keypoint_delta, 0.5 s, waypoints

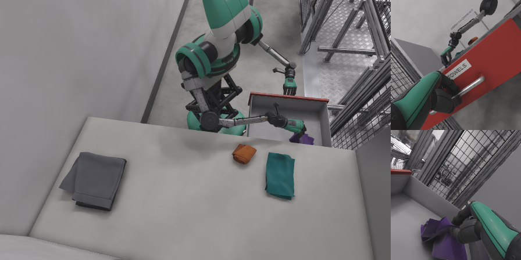R 504 1131 607, 44 90 -7, 88 -44 -18, 0, tips 17 39 123, 21 54 126, 7 53 126, -12 48 122, -27 49 109. L 513 1228 917, -13 77 -63, 15 64 75, 0, tips 17 -40 123, 23 -53 125, 6 -52 125, -12 -56 121, -27 -55 109. Base. Camera 1950, -7 87 49, 100 8 0

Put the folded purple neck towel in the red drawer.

R477526505487505501496502500t504536480i499476488m499488494r500500500l500500500 L502497501500503503499498496t504465480i497518491m499509495r501504498l500504499 B500500500
